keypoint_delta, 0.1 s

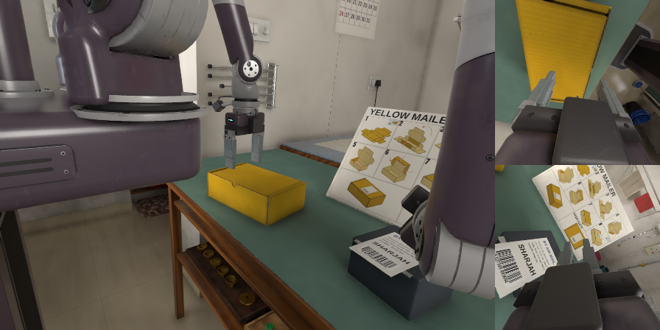R 287 172 371, 48 24 84, 50 -86 -5, 22. L -2 198 679, 0 100 0, -71 0 -70, 82. Base. Camera 328, 1 30 95, 100 -4 0

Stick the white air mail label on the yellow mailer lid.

R492517454456495518446480530 L500500500 B500500500
